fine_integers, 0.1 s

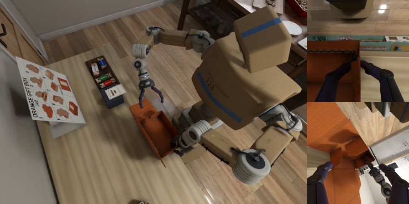R 402 -166 979, 7 79 -61, -86 37 37, 111, tips 0 -69 146, 0 59 146. L 414 109 884, 17 -4 -98, -5 100 -5, 6, tips 0 13 146, 0 -10 146. Base. Camera 649 171 1781, -28 -38 -88, -86 51 6
40193,-16637,97851,-11672,21524,10000,11087,0,-6873,14589,0,5873,14645,41355,10916,88434,-748,29667,-703,574,0,1253,14556,0,-980,14570,0,0,0

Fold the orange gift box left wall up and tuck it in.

40034,-15273,98472,-10322,22788,10167,9000,0,-5773,14589,0,4673,14645,41359,10896,88451,-748,29666,-700,16,0,881,14396,0,-491,14382,7,-5,-1
